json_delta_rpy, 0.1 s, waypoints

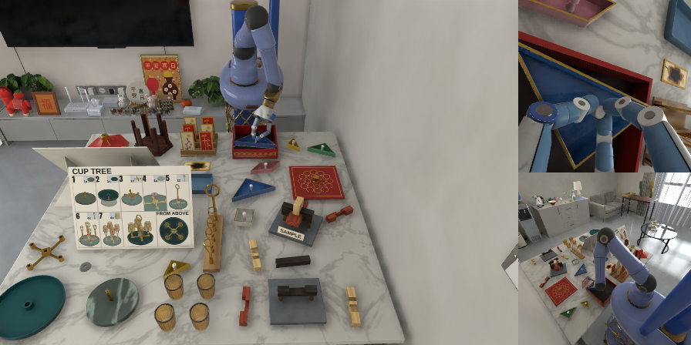R 400 54 89, 48 -37 -80, -26 -93 28, 7, tips 0 -16 146, 6 3 146, -10 5 146. Base. Camera 1782 50 1027, -77 1 -64, 1 100 0

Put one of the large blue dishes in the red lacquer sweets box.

{"arm": {"position": {"x": 18.2, "y": -4.9, "z": -21.2}, "rotation": {"roll": -0.2, "pitch": -0.4, "yaw": 7.9}, "grip": 0.00, "thumb": {"thumb_x": 0.0, "thumb_y": 15.3, "thumb_z": -8.2}, "index": {"index_x": -11.6, "index_y": -7.1, "index_z": -7.7}, "middle": {"middle_x": 14.2, "middle_y": -14.9, "middle_z": -12.0}}, "base": {"forward": -0.2, "left": -0.1, "turn_left": 0.0}}
